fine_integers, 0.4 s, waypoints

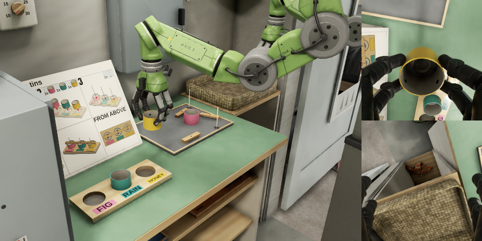R 426 -151 209, 0 0 -100, 20 98 0, 126, tips 18 -74 147, 18 74 147, -18 74 147, -18 -74 147. L 399 398 146, 1 0 -100, -95 -31 -1, 40, tips 19 28 146, 18 -28 146, -18 -29 146, -18 29 146. Base. Camera -443 909 624, 72 -53 -45, -59 -81 1
42580,-15109,20858,3126,31246,-19,12610,1842,-7385,14667,1842,7366,14673,-1842,7366,14673,-1842,-7367,14673,39852,39804,14643,-25341,18444,-62,4010,1881,2806,14620,1842,-2803,14612,-1842,-2873,14628,-1842,2870,14624,0,0,0

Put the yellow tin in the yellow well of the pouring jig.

42588,-15093,20865,3128,31239,-24,12610,1842,-7381,14669,1842,7362,14674,-1842,7362,14675,-1842,-7362,14675,33957,45304,12643,-25378,18453,78,2568,1848,1955,14388,1842,-1578,14276,-1842,-1506,14276,-1842,1584,14252,-40,-14,5
